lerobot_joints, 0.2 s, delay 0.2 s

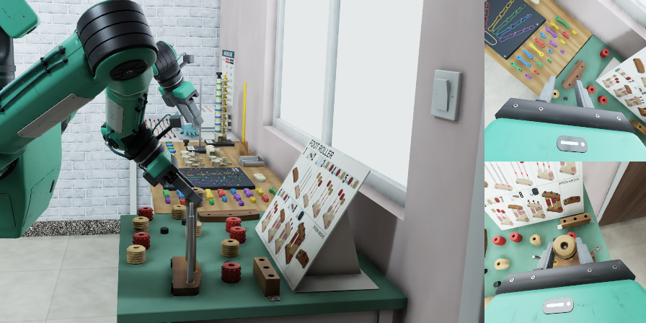R joints 128 27 -118 139 -121 74 116, 482 -81 189, 72 5 -70, 7 -100 0, 42. L joints 146 66 -121 133 85 -97 -84, 469 369 294, 45 35 -82, 61 -79 0, 40. Torso joints 499. Camera 499 -1319 523, 6 98 -20, 100 -6 3
{"right_j1.pos": 127.5, "right_j2.pos": 26.6, "right_j3.pos": -118.0, "right_j4.pos": 139.3, "right_j5.pos": -121.1, "right_j6.pos": 73.8, "right_j7.pos": 115.8, "right_grip.pos": 38, "left_j1.pos": 146.2, "left_j2.pos": 66.0, "left_j3.pos": -121.0, "left_j4.pos": 132.5, "left_j5.pos": 84.8, "left_j6.pos": -97.2, "left_j7.pos": -84.2, "left_grip.pos": 36, "t1.pos": 498.9}

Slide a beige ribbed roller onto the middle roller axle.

{"right_j1.pos": 116.6, "right_j2.pos": 22.4, "right_j3.pos": -125.0, "right_j4.pos": 138.9, "right_j5.pos": -136.1, "right_j6.pos": 76.8, "right_j7.pos": 124.3, "right_grip.pos": 29, "left_j1.pos": 146.2, "left_j2.pos": 66.0, "left_j3.pos": -121.0, "left_j4.pos": 132.5, "left_j5.pos": 84.8, "left_j6.pos": -97.1, "left_j7.pos": -84.2, "left_grip.pos": 36, "t1.pos": 499.2}
